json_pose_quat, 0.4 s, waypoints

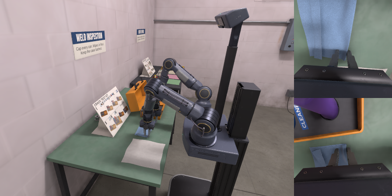R 434 -228 14, 0 0 -100, -100 5 0, 23. L 447 -19 14, 0 0 -100, -100 6 0, 23. Base. Camera 189 1030 804, 22 -89 -40, -97 -25 2
{"right": {"position": [0.434, -0.228, 0.014], "rotation": [0.002, -0.688, 0.726, -0.001], "gripper": 0.023}, "left": {"position": [0.447, -0.019, 0.014], "rotation": [0.002, -0.687, 0.727, 0.001], "gripper": 0.023}, "base": [0.000, 0.000, 0.000]}

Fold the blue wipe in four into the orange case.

{"right": {"position": [0.436, -0.228, 0.012], "rotation": [-0.001, -0.688, 0.726, 0.000], "gripper": 0.010}, "left": {"position": [0.450, -0.018, 0.012], "rotation": [0.001, -0.687, 0.727, 0.002], "gripper": 0.010}}
